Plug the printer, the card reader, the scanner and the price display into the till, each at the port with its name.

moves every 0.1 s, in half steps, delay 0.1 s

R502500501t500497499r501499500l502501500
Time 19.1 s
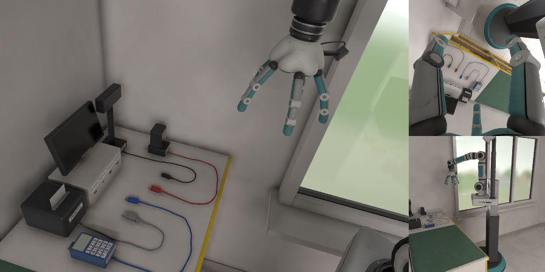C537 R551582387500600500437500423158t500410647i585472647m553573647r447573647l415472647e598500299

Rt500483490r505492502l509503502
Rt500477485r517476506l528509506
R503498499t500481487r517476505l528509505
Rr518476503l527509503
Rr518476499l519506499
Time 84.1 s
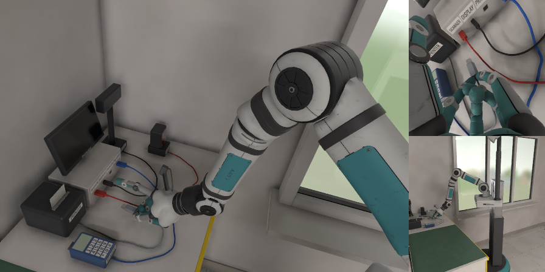C537 R476681388428564526561577478086t500386631i509498647m491487614r513482589l489498648e544546344

R488480589499494494500
R485496601498492496500
R483500600499492497500
R475506586499494497500
R466512571499496497500
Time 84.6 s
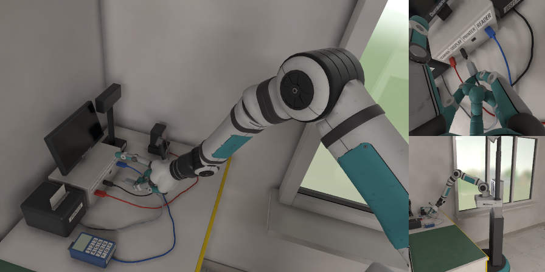C537 R471677412429567520565574481086t500386631i509498647m491487614r513482589l489498648e548550350

R466518545
R470516522501498498500
R480510506
R487504502502500501500
R496502500
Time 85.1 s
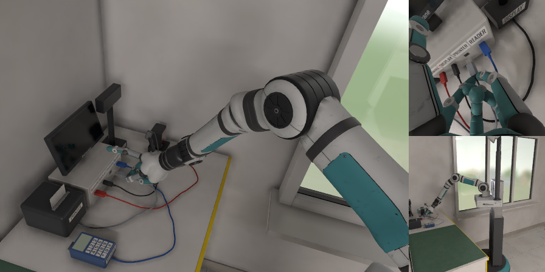C537 R464682421430569518566573483086t500386631i509498647m491487614r513482589l489498648e546561354

hold
R501498498
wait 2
R500498500
R497498501497500501500
R497498501
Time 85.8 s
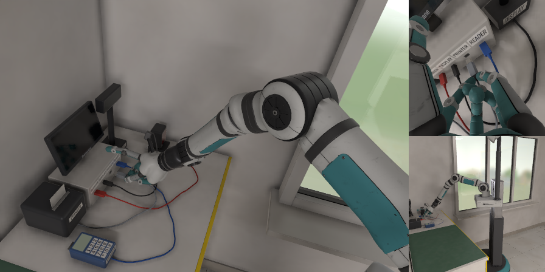C537 R463682421429568519566573483086t500386631i509498647m491487614r513482589l489498648e545563354

R497498501497500501500
R496498502
R496498502
R494500501
R496500500
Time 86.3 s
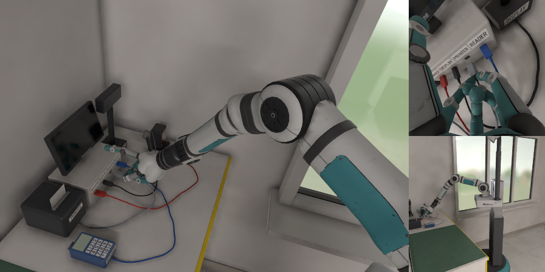C537 R461682422429568517566573481086t500386631i509498647m491487614r513482589l489498648e545564354

R496498500
R494496501
R493498500
R493498500
R493498500502500501500
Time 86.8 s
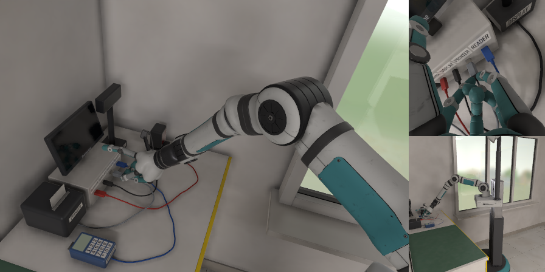C537 R459682422429568517566573481086t500386631i509499647m491487614r513482589l489499648e544565354

R493496500
R490496501
R487494502
R487494502
R489494503i492498496l508497497
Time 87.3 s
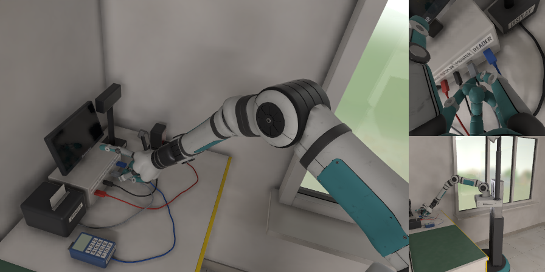C537 R458682422429568518566573482086t500386631i509501646m491487614r513482589l489502648e543566353

R489496503i492497497l508495497
Ri493496497
R493498500i493495497l506494498
hold
hold
